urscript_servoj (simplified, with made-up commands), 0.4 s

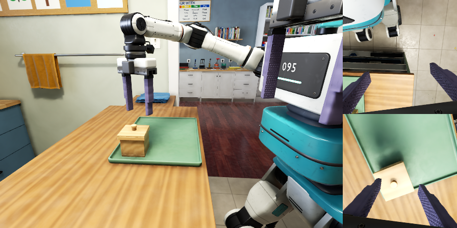R joints 114 23 -106 71 112 -91 -6, 548 -148 166, 1 1 -100, -77 64 0, 80. L joints 125 47 -75 124 -46 107 -93, 263 172 269, 0 0 -100, 0 100 0, 128. Torso joints 289. Base. Camera 492 442 350, -9 -94 -33, -100 10 -1
right: servoj([1.9871, 0.4099, -1.8476, 1.2323, 1.9629, -1.5916, -0.0962])
right: rq_move(97)
left: servoj([2.1742, 0.8145, -1.3109, 2.1564, -0.8055, 1.8686, -1.6215])
left: rq_move(0)
set_torso([0.289])
set_base([0.000, 0.000, 0.0000])

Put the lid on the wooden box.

right: servoj([2.0666, 0.5200, -1.8086, 1.4390, 1.9926, -1.6377, 0.0122])
left: servoj([2.1728, 0.8153, -1.3115, 2.1565, -0.8073, 1.8684, -1.6228])
set_base([0.000, 0.000, 0.0001])
